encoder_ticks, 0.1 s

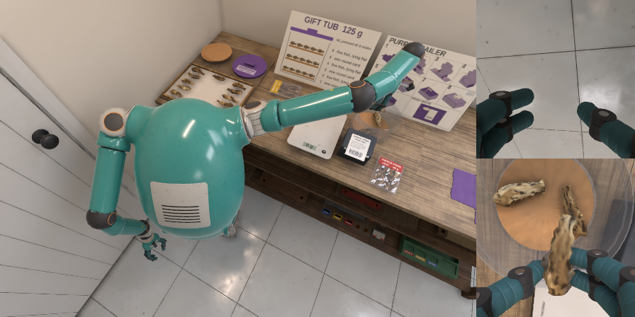R joints 93 123 -83 57 -61 95 -27, 280 -738 899, -7 10 -99, -96 26 9, 17, tips 0 -17 145, 12 17 146, -12 19 146. L joints -33 13 -17 79 -164 30 -39, -250 251 340, -30 -11 -95, 77 -61 -17, 39, tips 0 29 146, 12 -28 146, -12 -28 146. Torso joints 324. Base. Camera -454 -212 1678, 51 4 -86, 4 -100 -3
3111,3449,1101,2698,1359,3128,1741,17,0,-17,145,12,17,146,-12,19,146,1668,2201,1857,2946,186,2389,1603,39,0,29,146,12,-28,146,-12,-28,146,324,0,0,2048

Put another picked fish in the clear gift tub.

3103,3452,1050,2732,1396,3065,1748,3,0,-10,143,12,10,144,-12,13,144,1668,2201,1857,2946,185,2389,1603,40,0,28,145,12,-28,146,-12,-28,146,324,0,0,2048
